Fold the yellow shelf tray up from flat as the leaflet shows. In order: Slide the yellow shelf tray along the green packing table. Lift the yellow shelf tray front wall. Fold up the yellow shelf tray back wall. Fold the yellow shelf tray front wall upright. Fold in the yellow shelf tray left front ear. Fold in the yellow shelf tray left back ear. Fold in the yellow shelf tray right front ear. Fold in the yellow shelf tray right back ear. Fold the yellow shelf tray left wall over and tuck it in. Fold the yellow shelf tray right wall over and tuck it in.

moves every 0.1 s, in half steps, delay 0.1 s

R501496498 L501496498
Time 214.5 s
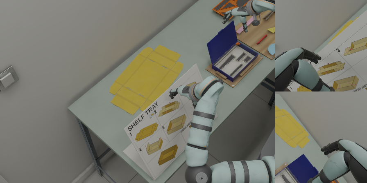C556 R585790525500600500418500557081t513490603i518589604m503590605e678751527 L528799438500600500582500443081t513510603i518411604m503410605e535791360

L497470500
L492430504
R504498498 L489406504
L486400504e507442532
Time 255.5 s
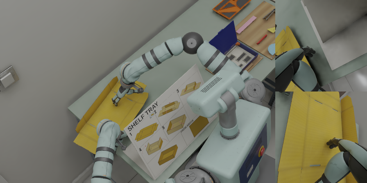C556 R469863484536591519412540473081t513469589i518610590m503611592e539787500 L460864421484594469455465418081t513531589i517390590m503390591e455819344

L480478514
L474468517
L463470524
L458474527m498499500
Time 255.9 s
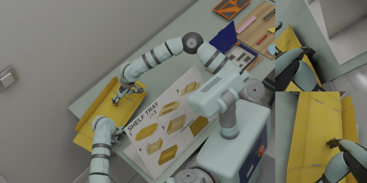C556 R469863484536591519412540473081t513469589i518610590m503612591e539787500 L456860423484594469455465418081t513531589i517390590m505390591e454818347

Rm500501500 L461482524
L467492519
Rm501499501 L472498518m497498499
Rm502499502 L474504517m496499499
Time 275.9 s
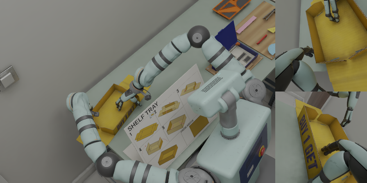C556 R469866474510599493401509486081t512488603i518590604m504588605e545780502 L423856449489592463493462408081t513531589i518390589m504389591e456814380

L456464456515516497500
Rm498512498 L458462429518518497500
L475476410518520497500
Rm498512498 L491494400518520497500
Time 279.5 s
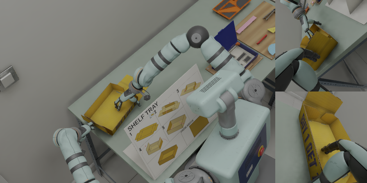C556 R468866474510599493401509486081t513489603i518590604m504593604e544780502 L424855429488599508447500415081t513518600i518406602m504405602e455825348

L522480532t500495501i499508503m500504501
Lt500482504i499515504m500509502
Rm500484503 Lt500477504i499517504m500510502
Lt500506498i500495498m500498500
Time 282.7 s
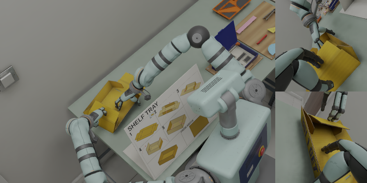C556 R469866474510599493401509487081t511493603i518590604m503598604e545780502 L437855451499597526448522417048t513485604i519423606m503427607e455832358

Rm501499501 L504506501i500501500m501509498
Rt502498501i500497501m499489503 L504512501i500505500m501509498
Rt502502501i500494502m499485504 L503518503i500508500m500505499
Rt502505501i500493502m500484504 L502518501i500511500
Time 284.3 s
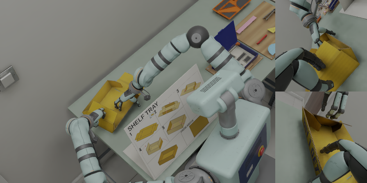C556 R468866474510599493401509486081t513493604i517583606m503595603e544780502 L437856450499597525448521417033t513485604i518442605m503437605e455832358

Rt500499500i500501499m501490502 L503520503i500494500
L502514501i501497500
Ri500498501 Li501497500
Li501498501
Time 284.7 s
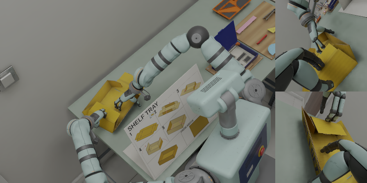C556 R468866474510599493401509486081t513490603i517584605m503596602e544780502 L438858451499597526448522417036t513485604i517436605m503436605e455833358

Rm501490503
L499500502497498500500
L494488500497496500500
L490482494499496502500i501499501
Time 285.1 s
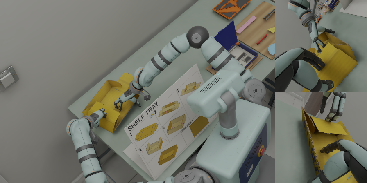C556 R468866474510599493401509486081t513490603i517584606m503596602e544780502 L437857451500597525449522417036t513485604i518436605m503436605e455833358

L485480484
L481484476
L476488469
L476496463
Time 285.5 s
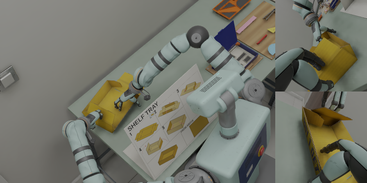C556 R468866474510599493401509486081t513491604i518584606m503595602e544780502 L433854446499597525450521416037t513485604i518435606m503436605e455831356

L477504462i499501499
L477508462
L479508463
L485508471
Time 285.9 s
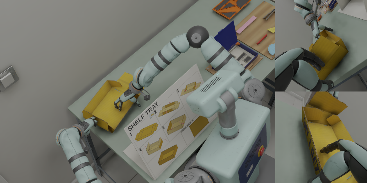C556 R468866474510599493401509486081t513491604i518584606m503595602e544780502 L428855438499597525450521416036t513485604i518436605m503436605e455831351

hold
hold
hold
L490460494493484502500t500506500i500494500m500494500e495466493
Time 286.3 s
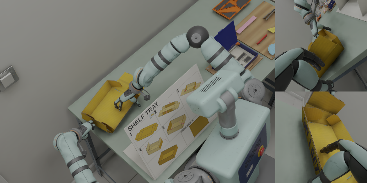C556 R468866474510599493401509486081t513491604i518584606m503595602e544780502 L426856435499597525450521416036t513485604i518436605m503436605e456831349

L482424490487470502500t500511500i500488500m500488500
L487420512486468504500t500514500i500486500m500486500
L490432542486468504500
Rt500498499i500506498m501495502 L495452564486466504500
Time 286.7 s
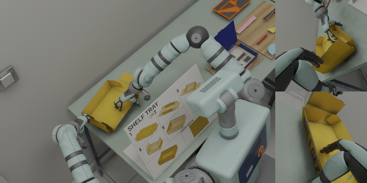C556 R468866474510599493401509486081t513491604i517584606m503595602e544780502 L423842436492598516468512406059t513496604i518424605m503425605e454821348

Rt500501500i500500499m501491503 L498472575486466504500
Rt500498499i500505498m500495502 L499490584486468504500
Rm500494503 L498504588486468504500
Rt500497499 L499510587485466505500
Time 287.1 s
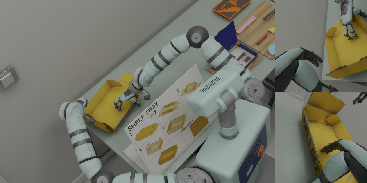C556 R468866474510599493401509486081t513491603i518587605m503595602e544780502 L421837453488599502493501400066t513500604i518422605m503422605e453813363

Rm500493504 L502508565488472505500
Ri500501500m500492504 L504504530
Rm500491504
Rm500489504
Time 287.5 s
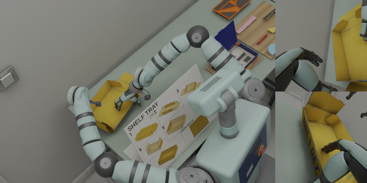C556 R468866474510599492401509486081t513488603i518590604m504596603e544780502 L421839463486599493508494401066t513500604i518422605m503422605e456810378

R501498498500500500500m500488503 L501498498500500500500
Rm501488503
Rm500492502
hold
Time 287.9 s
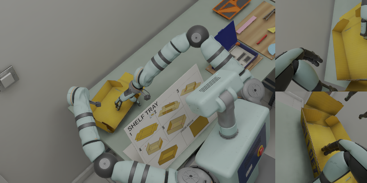C556 R468866474509599492401507486081t513488602i518590604m504588606e545779502 L421839463487599493508494401066t513500604i518422605m503422605e456810378

hold
R510512501501494493500m500496500 L505514515497492500500
R513520503499490489500m500497500 L507532532493484502500
R513520503499492489500m501497500 L507540541492480503500
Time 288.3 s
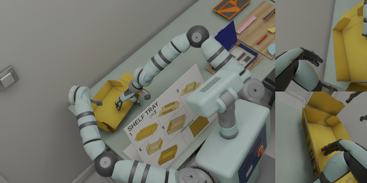C556 R468866474511599493402509484081t513488603i518590604m502589605e545780503 L422841465487599491513492401066t513500604i518422605m503422605e456810379

R510520504499496492500m501496502 L507542538492482503500
R507520504499492492500 L508560528493486502500
R507518504499488492500m501494503 L511574515496488502500
R506518505499486492500t499500500 L518550500
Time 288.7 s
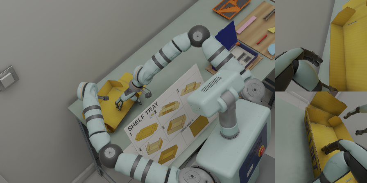C556 R469866475511599493403510478081t513488603i518590604m503591604e546784506 L424853472487598483525487404066t513500604i518422605m503422605e459813388

R505518507501486490500 L525514487
R506518505501486490500 L524496484
R508518507502484491500m500495503 L522496487498500499500
R506518508501484490500 L515498492
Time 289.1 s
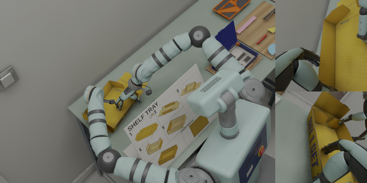C556 R469866476512599495406509468081t513488602i518590604m504591604e547789510 L428857470486598483527487405066t513500604i517421605m503422605e457816385

R505518507501486490500t499501500 L510498495
Rm500494503
hold
R507518501501498490500
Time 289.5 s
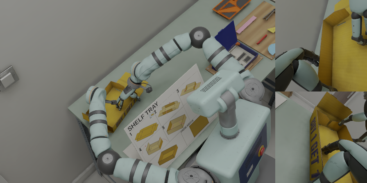C556 R469866478512599496408509461081t513489603i518590604m504591604e548792512 L430857469487597482527486405066t513500604i517421605m503422605e457815383

Rm500495503
hold
Li501500500
hold
Rm500494503
L490498505
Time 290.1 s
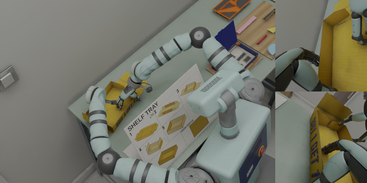C556 R469866478512599495408509461081t512489603i518590604m504591605e548793513 L430857469487597482527486405066t513500604i518421605m503422605e457815383

Rt500501500 L481496510
L477490514
Rt501501500 L476488516
Rt501501500 L484490510i499500500
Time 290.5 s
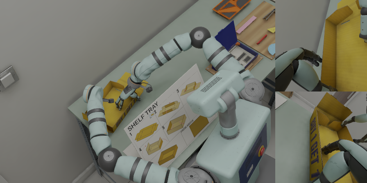C556 R469866478512599495408509461081t513490603i518590604m504591605e548793513 L427856471487597482527486405066t513500604i518421605m503422605e458815386

Rt501502500 L495494503
Rt500502500
Rt500502501
Rt499502501
Rm499494502
Rt499501500 L497500500
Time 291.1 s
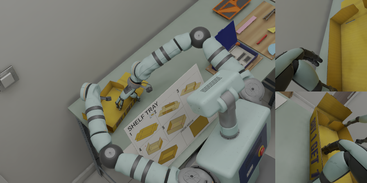C556 R469866478512599495408509461081t514492603i518590604m504591605e548793513 L425855472487597482527486405066t513500604i517421605m503422605e459815389

L496500499
hold
hold
hold
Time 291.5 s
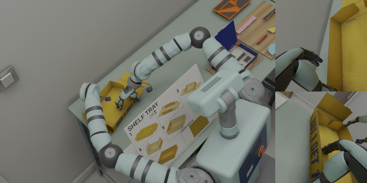C556 R469866478512599495409509461081t513493603i518590604m503591605e548793513 L424855472487597482527486405066t513500604i517421605m503422605e459815389

L496468489503514500500
L493436478504528498500
L492432467505534497500
L493442457505534497500
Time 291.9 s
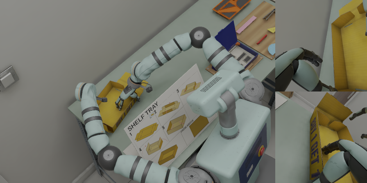C556 R469866478512599495409509461081t513493603i518590604m503591605e548793513 L423846469485598486513488402066t513500604i517421605m503422605e458813386

L495460445505532497500
Rm500493502 L497476436505532497500e486500443
L496482431505532497500
L498484429505532497500
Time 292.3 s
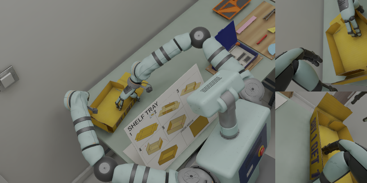C556 R469866478512599495409509461081t513493603i518590604m503591605e548793513 L422839458484599494491492401066t513500604i517421605m503422605e455811375

L499488433504534495500
L500494436504534495500
L504506432503532497500
L509520431503530497500
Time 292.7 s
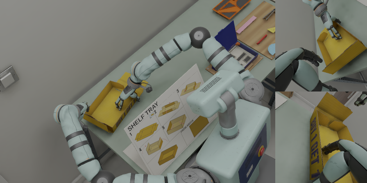C556 R469866478512599495409509461081t513493603i518590604m504591604e548793513 L422836442486599503463498407066t513500604i517421605m503422605e453813363

L516542451503524497500
Rt501500500 L518558476503514497500
Rm500494503 L520542504
L522514527503502497500
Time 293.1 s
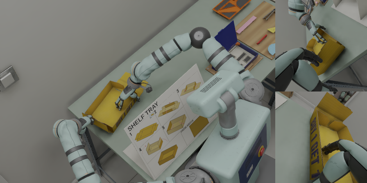C556 R469866477512599495408509461081t513493603i518590604m503590604e548793513 L425846433488599508449501414066t513500604i517421605m503422605e454820352

L523502538504502495500
L523498541507500495500
Rt499500500 L523498538507498495500
L522498535507500495500
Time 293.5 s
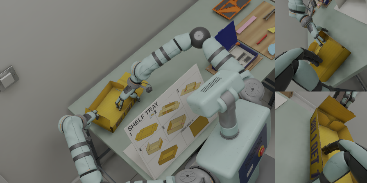C556 R469866478512599495409509461081t514493603i518590604m503591604e548793513 L430846441491599512449506414066t513500604i517421605m503422605e454822355

L516504527508500494500
Rm500494503 L511514520510500495500
L510518516508500497500
L508518515507500495500
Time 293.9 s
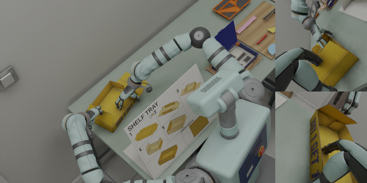C556 R469866478512599495408509461081t514493603i518590604m503591605e548793513 L434848447494598518449513415066t513500604i517421605m503422605e454825358

L507520514507500495500i501500500
L505518510508500497500
L503512505
hold
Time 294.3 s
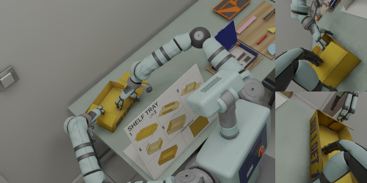C556 R469866478512599495408509461081t514493603i518590604m503591605e548793513 L435852449497597524450519416065t513500604i518422605m503422605e454830358

L500500500
Li500499500
Rt499501500 L502500501t500496500i500503500m500503500
L505506507501500498500t500490500i500509500m500509500
L506514511503500497500t500487500i500513500m500512500
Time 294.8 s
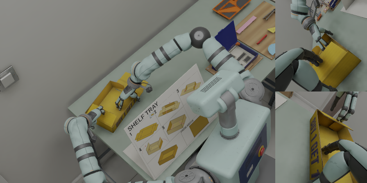C556 R469866478512599495408509461081t514493603i518590604m503591605e548793513 L435853449497597524450519416065t513500604i518422605m503422605e455830358

L506516511t500488500i500512500m500512500
L506516511t500492500i500506500m500502500
L505514510t501481497i500513499m500505499
L503512508t502470492i500520496m501509498
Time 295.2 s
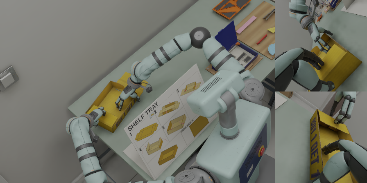C556 R469866478512599495408509461081t513493603i518590604m503591605e548793513 L437856451499597525450521416040t513486604i517433605m503434605e455833359

L503514508t502472491i500519495m501511497
L505512510t499511502i500496501m500500501
L506510511t499516503i500489502
Rt500496500m501495502 Lt500518503i500486503
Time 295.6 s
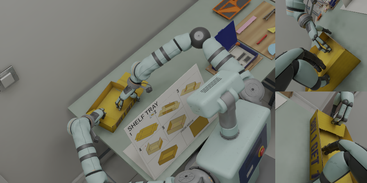C556 R469866477512599496408509461081t513493603i518590604m503590605e548793513 L437858452498597525450521416016t513473602i518446603m504442603e455834360

Lt500510501i500491501
Rt500496500m500495502 Lt500501500i500495500m500499500
Rt499497499 Lt500497499i500502499
L500500500499500502500t500493499
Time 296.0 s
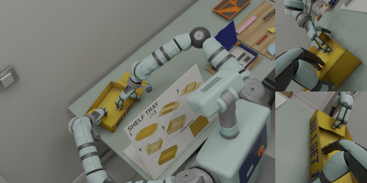C556 R469866478512599495408509461081t513489603i518590604m504591605e548793513 L438859454499597525450521416042t512489605i518432606m503437605e455835360

L496508499490500505500t500493500i500509500
L494514498484500510500t500495500i500505500
Rt500502501m500494502 L496518499482500511500t500496500i500499500e497480516
L497518497481500510500t500496500i500498500
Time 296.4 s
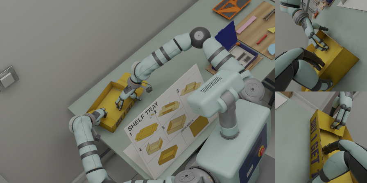C556 R469866478512599495408509461081t513486602i518590604m504591605e548793513 L437861453495598519449514415033t513482604i518437606m503436605e455833362

Rt500502501 L498514499485500508500t500494499i500505499m500502500
L500510503489500506500
L500504503i500508499m500503500
L500502500t500497500
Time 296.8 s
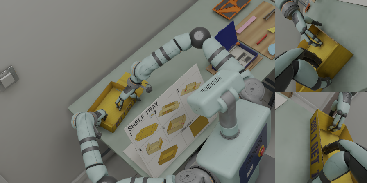C556 R469866478512599495408509461081t513488603i518590604m504591604e548793512 L437864453488599508449501414026t513477604i518439605m503438605e455830364

Lt500498500i500505500m500502500
Lt500498500m500502500
Lt501496499i500505499m500503499
L498500499t501495499i500506499
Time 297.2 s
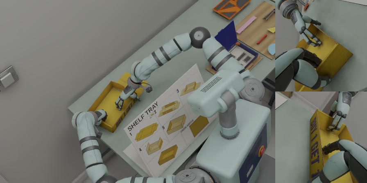C556 R469866478512599495408509461081t513489603i518590604m504591604e548793512 L437864453488599507449500414021t513475604i518442605m503440605e455830364

L498500496t501493498m500503499
L497500495i499507499
Rt499500500 L497500495t500493498i499507498m500503500
Li499509498m500503500
